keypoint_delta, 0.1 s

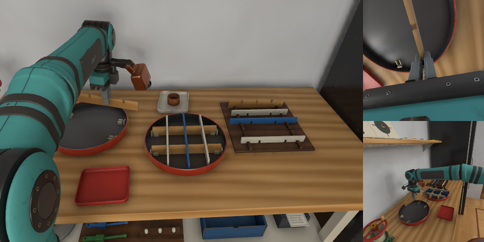R -246 496 711, -6 100 1, 15 0 99, 5. Camera 1475, 1 63 77, 100 -2 0

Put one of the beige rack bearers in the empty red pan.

R449509505497501505496501494
